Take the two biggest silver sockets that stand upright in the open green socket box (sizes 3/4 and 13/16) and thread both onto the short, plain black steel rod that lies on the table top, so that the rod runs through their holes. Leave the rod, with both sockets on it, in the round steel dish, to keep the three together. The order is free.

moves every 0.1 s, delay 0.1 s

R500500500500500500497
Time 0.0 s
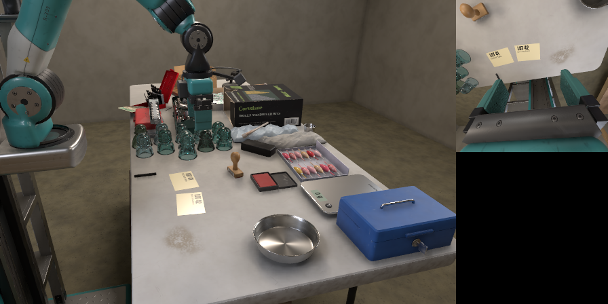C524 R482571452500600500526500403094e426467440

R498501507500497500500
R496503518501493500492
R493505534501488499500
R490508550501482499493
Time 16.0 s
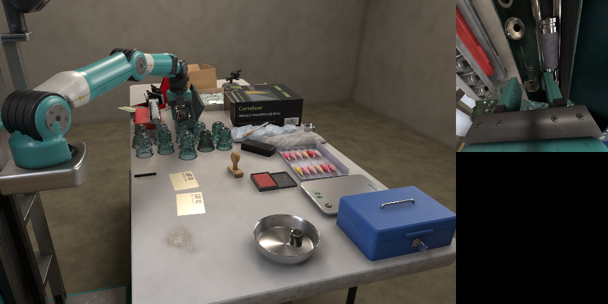C524 R451615586500600500598500520042e424548515

R500500500500500500470
hold
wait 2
R500489500
R499476500
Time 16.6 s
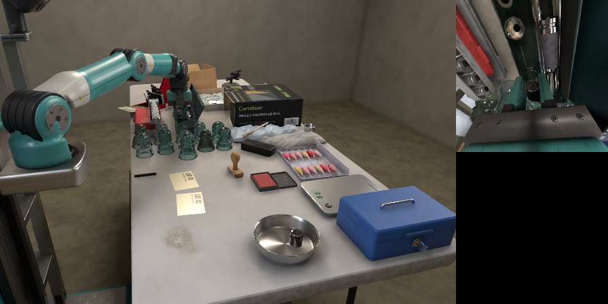C524 R451614586500600500598500520024e424547515

R499463497
R499459492
R505460478500504500500
R513469464500510500500
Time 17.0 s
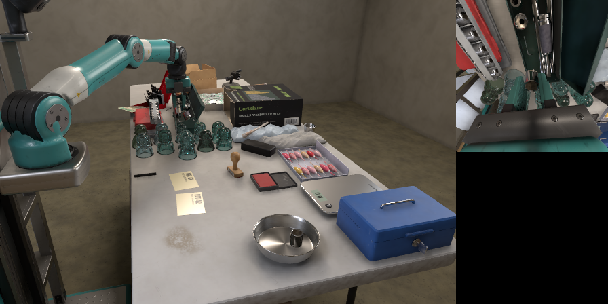C524 R451598582501600500598499518024e423532511

R522483450500515501500
R528495442499518501500
R531501438499519500500
R530501439499519500500
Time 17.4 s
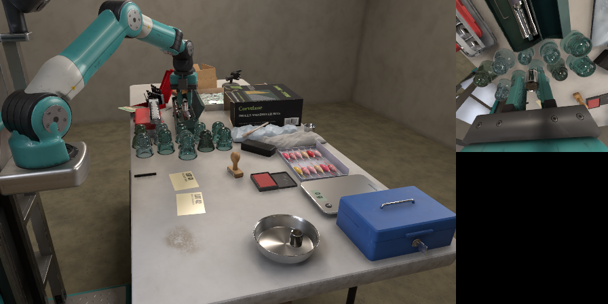C524 R462594560500600500600500494024e428511497

R531501437499520500500
R531501438499520500500
R530501440500520500500
R531501438500520500500
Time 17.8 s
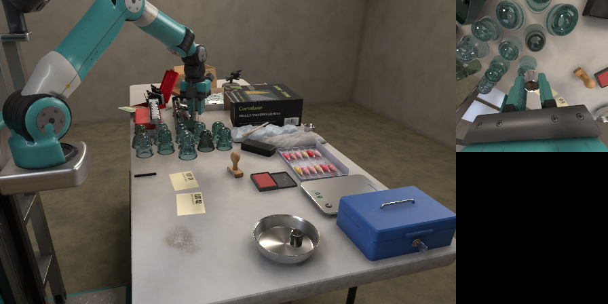C524 R473594537500600500595500469024e432503487

R531501438499520500500
R530501440499519500500
R531502439500520500500
R532502439500520500500
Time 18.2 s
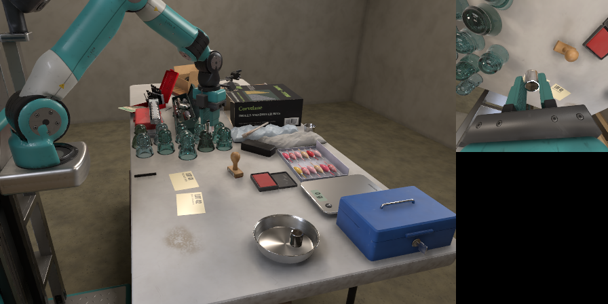C524 R486595511500600500582500442024e439497473

R531503440499519500500
R531503439499519500500
R530504440500518499500
R530505439500517500500
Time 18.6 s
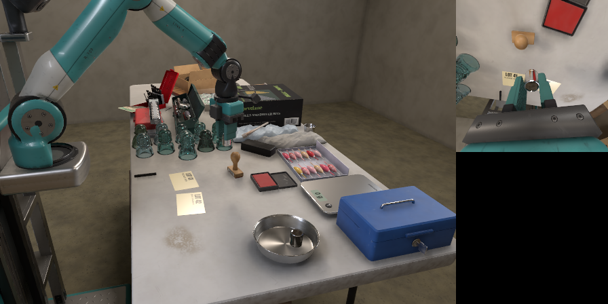C524 R500596485500600500562500422024e446495461

R530506439499515500500
R530507441499513500500
R531508440500512499500
R531509439500512500500
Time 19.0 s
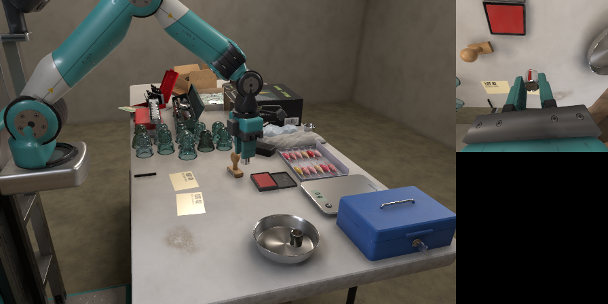C524 R514599456500600500542500409024e455499445

R530509440500512500500
R531510439500513500500
R530510440499513499500
R529510442499512499500
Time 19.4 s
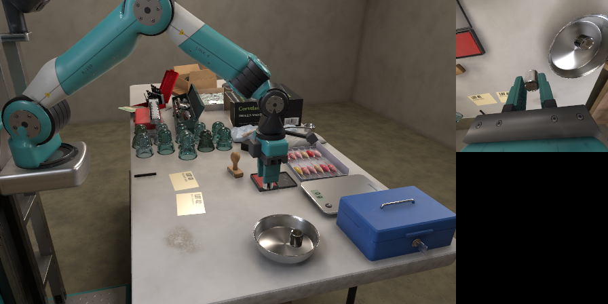C524 R525603433499600501527501404024e462506435

R528508446500511499500
R524507454500510500500
R517505468499507500500
R511504478500505500500
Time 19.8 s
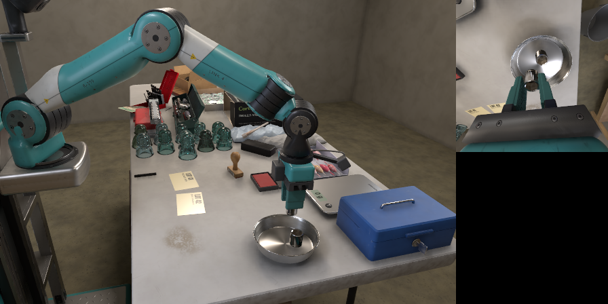C524 R537607411500600500511500401024e470519422

R505501490
hold
hold
hold
hold
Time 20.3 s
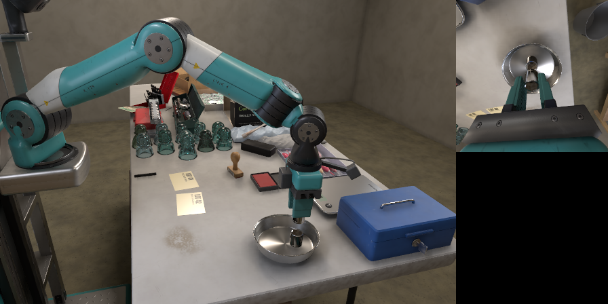C524 R538607408500600500509500400024e470521420

hold
R500499501
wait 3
R500507500
R499515500
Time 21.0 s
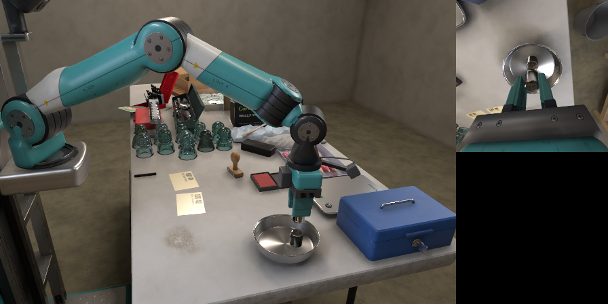C524 R538608408500600500509500400024e471521420

R499518500
R500515500
R500512500
R500507500
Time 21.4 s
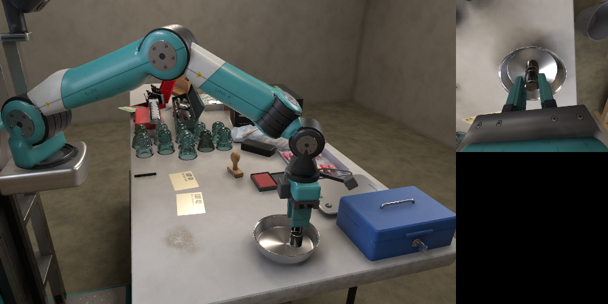C524 R538615408500600500509500400024e472525420

R500503500
R500502500
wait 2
R500502500500500500518
hold
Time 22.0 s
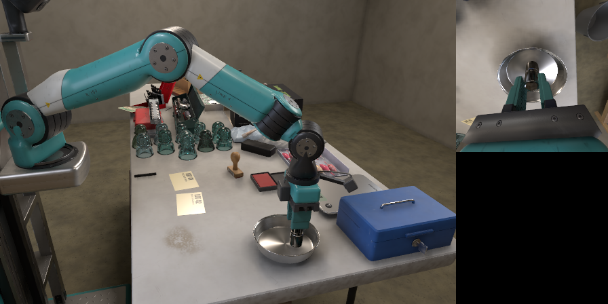C524 R538615408500600500509500400024e472525420

hold
hold
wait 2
R500488500
R499477501500499500500
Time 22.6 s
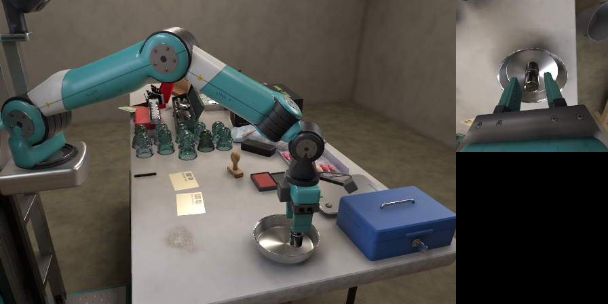C524 R538614408500600500509500400042e472524420

R494469505500495500500
R488470512500488500500
R477475522500476500500
R467484532500466500500
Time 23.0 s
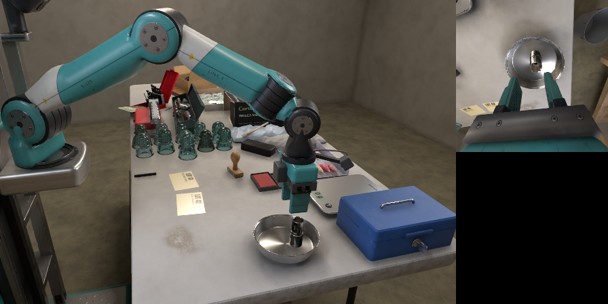C524 R535603411500600500521500402042e468517421

R461488538500460500500
R461490537500460500500
R460490537500459501500
R460491538500459501500
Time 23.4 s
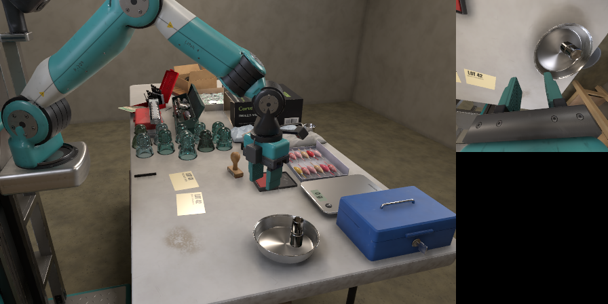C524 R516598429500600500576500435042e456499431

R461492538500460500500
R460492538500459500500
R460492538500459501500
R461493537500460501500
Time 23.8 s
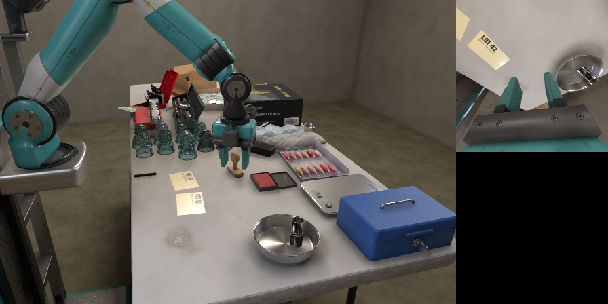C524 R500594445500600500599500489042e445489439

R461494538500459500500
R461494538500459500500
R460495539500460501500
R459496539500459501500
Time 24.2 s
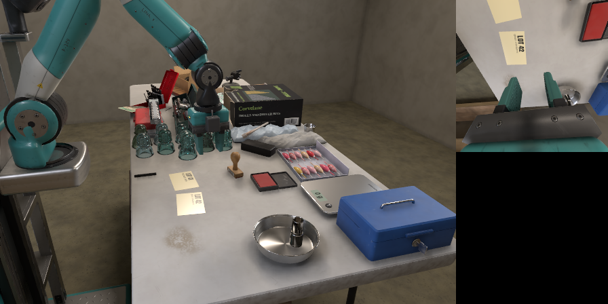C524 R483592461500600500588500547042e433483446

R461497538500460501500
R461497538500459500500
R461498537500459500500
R462498536500460501500
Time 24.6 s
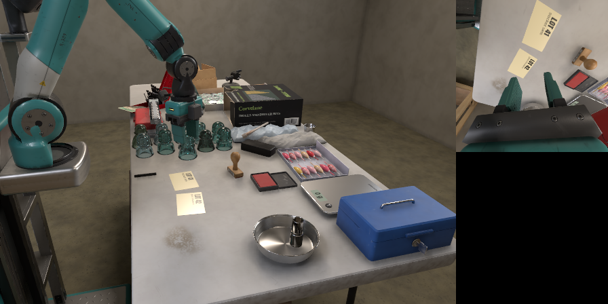C524 R466591477501600499547500588042e424480452

R461498538500459501500
R463499536501461501500
R465499533501465501500
R472500527500471500500
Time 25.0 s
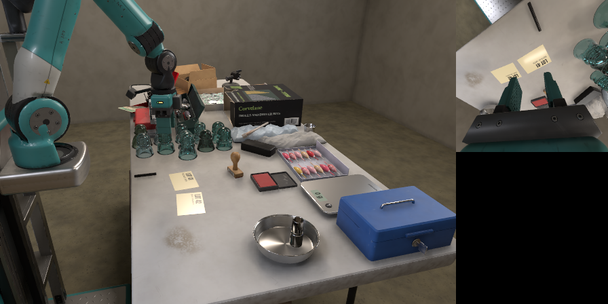C524 R452590490500600500497500600042e418479456

R480499519500479500500
R487500513500486500500
R493500507
hold
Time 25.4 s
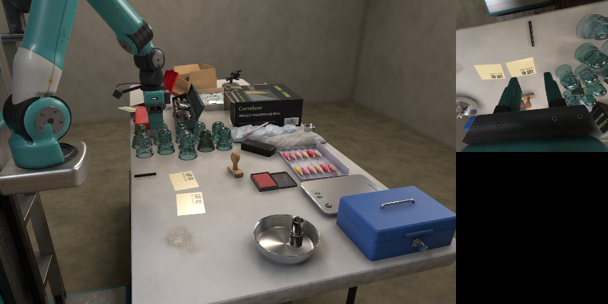C524 R444590498501600499470501595042e414479460

hold
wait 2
R501500499
hold
hold
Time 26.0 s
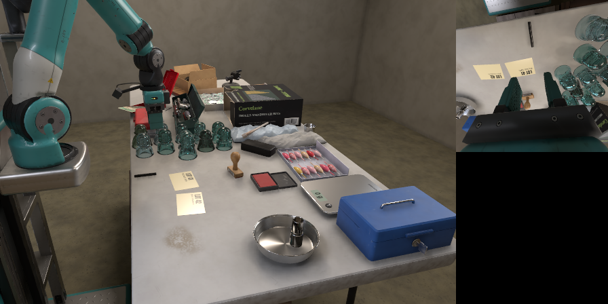C524 R444590498500600500470500595042e414479460

hold
R500502500
R500507500e500508499
R500515500e499516498
R500522500e500522499
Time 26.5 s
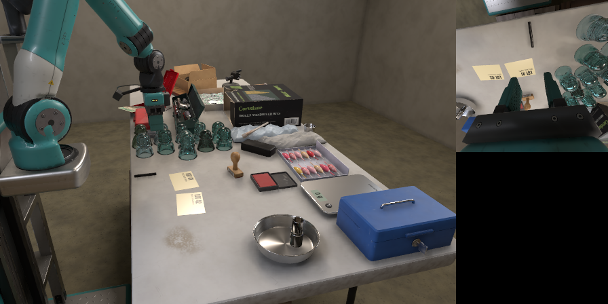C524 R444594498500600500470500595042e414483460

R500527500e503524503
R500527500e503524503
R500523500e501522501
R500520500e500521499
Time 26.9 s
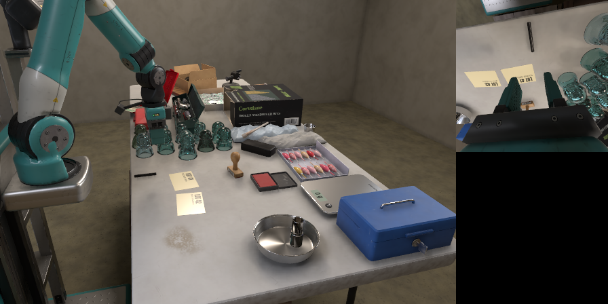C524 R444605498500600500470500595042e415493461

R500521500e500521500
R500521500e500521499
R500518500e499520498
R500513500e497518495
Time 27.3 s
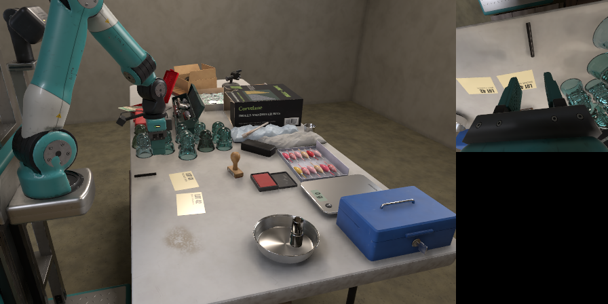C524 R444613498500600500470501595042e415501461

R500506500e497510496
hold
hold
hold
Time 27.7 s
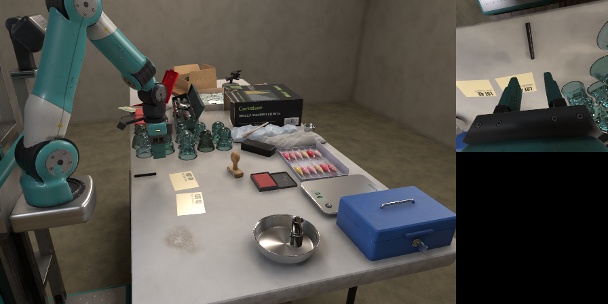C524 R444615498500600500470500595042e414504460

hold
R499511500500501500492
R498521501500502500482
R497529501500503500500
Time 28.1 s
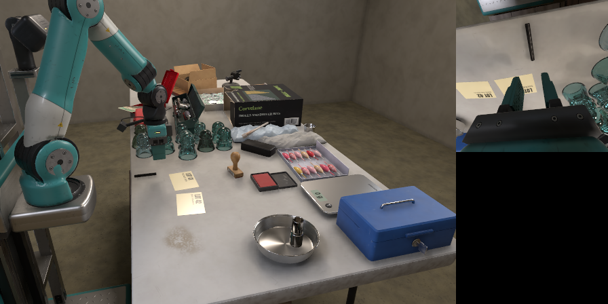C524 R444619498500600499471501596024e416505463

R498530501500503500500
R498528501
R499522500501501500500
R500515500
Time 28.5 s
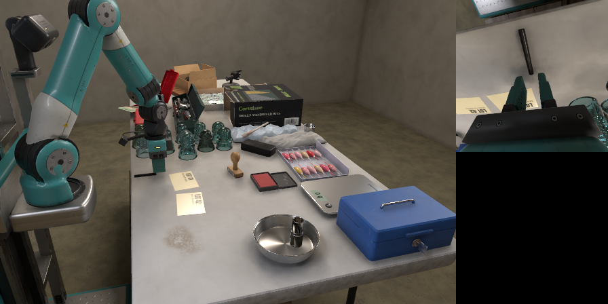C524 R443630498500600500474500597024e422511470

R500512500
hold
R500502500
R500502500500500500476
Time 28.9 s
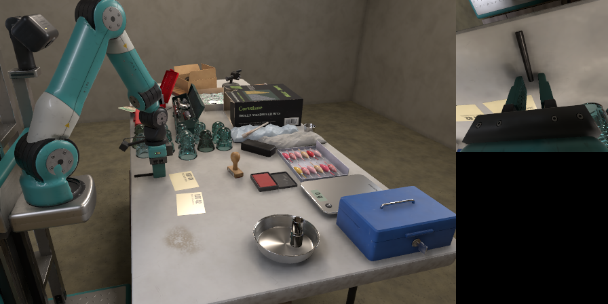C524 R443633498500600500475500597024e423512472

hold
hold
hold
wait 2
R500490500
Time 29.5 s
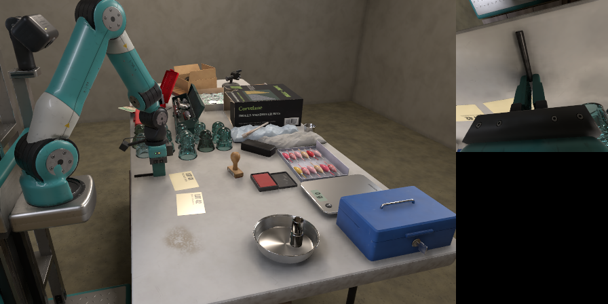C524 R443633498500600500475500597007e423512472

R501477500
R504464500
R512460499500501499500
R529464496503507493500
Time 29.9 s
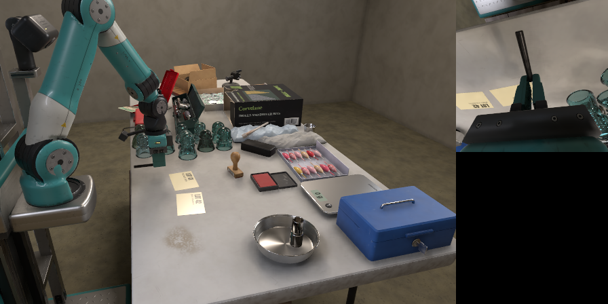C524 R445620498501600501475500597007e417506463

R547471493506513486500
R559477489507516482500
R564480486507517481500
R565483481507516481500
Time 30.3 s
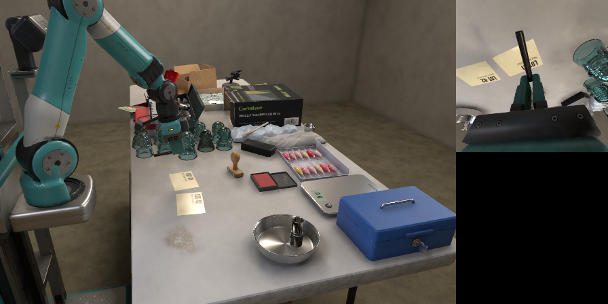C524 R465610495520598507492495600007e416503457

R563484476505514480500
R560484472504513480500
R557482469503513481500
R556480463503513480500
